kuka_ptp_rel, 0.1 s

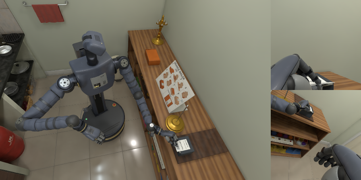R joints 63 69 -56 131 73 -63 23, 457 -189 202, 8 7 -99, 78 61 11, 65, tips 15 6 124, 21 87 126, 4 87 125, -12 88 122, -27 90 109. L joints 36 10 -25 62 -68 -45 127, 785 267 99, 90 5 -44, -28 -71 -65, 0, tips 15 -40 124, 16 -52 126, 6 -43 69, -10 -40 61, -21 -40 55. Torso joints 628. Base. Camera 832 -219 1186, -46 38 -80, 56 83 7

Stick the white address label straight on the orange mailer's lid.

R: GRIP(65.6)
L: PTP_REL {A1 0.24, A2 0.20, A3 0.54, A4 1.08, A5 1.38, A6 0.10, A7 -1.94}
L: SET_little({little_x 0.1, little_y 0.0, little_z -1.2})
